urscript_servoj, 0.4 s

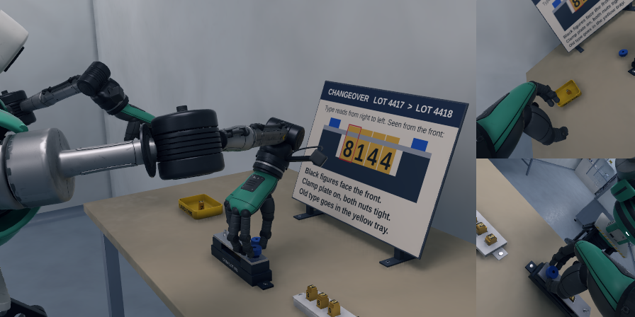R joints 106 29 -109 68 117 -113 -156, 498 -204 68, 1 0 -100, -97 -25 -1, 25, tips 15 26 124, 24 66 126, 6 66 126, -10 40 66, -22 40 59. L joints 80 67 -57 136 63 -91 63, 436 185 165, 0 -1 -100, -100 -1 0, 51, tips 15 -14 124, 23 -80 126, 6 -79 125, -10 -40 66, -21 -39 59. Torso joints 232. Base. Camera 11 -1055 511, 46 85 -27, 87 -48 -4
servoj([1.8579, 0.4995, -1.9013, 1.1896, 2.0433, -1.9643, -2.7172]) # right
rq_move(189) # right
set_thumb([0.015, 0.026, 0.124]) # right
set_index([0.024, 0.066, 0.126]) # right
set_middle([0.006, 0.066, 0.126]) # right
set_ring([-0.010, 0.040, 0.066]) # right
set_little([-0.022, 0.040, 0.059]) # right
servoj([1.4006, 1.1640, -0.9925, 2.3654, 1.1062, -1.5830, 1.1027]) # left
rq_move(121) # left
set_thumb([0.015, -0.014, 0.124]) # left
set_index([0.023, -0.080, 0.126]) # left
set_middle([0.006, -0.079, 0.125]) # left
set_ring([-0.010, -0.040, 0.066]) # left
set_little([-0.021, -0.039, 0.059]) # left
set_torso([0.232])
set_base([0.000, 0.000, 0.0000])

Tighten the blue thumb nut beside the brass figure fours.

servoj([1.8429, 0.5195, -1.8808, 1.1696, 2.0926, -1.9456, -2.5979]) # right
rq_move(241) # right
set_thumb([0.016, 0.043, 0.120]) # right
set_index([0.022, 0.055, 0.123]) # right
set_middle([0.006, 0.057, 0.123]) # right
set_ring([-0.010, 0.040, 0.064]) # right
set_little([-0.021, 0.040, 0.058]) # right
rq_move(120) # left
set_base([0.000, 0.000, -0.0001])
